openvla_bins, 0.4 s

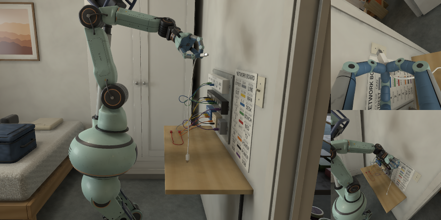R 148 -227 1029, 57 63 -52, -33 76 56, 0, tips 0 -8 132, 10 3 133, -6 2 134. Base. Camera 1344, 1 -97 -23

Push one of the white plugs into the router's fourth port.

128 128 130 128 128 128 7 128 128 128 128 128 128 128 128 128 128 128 128
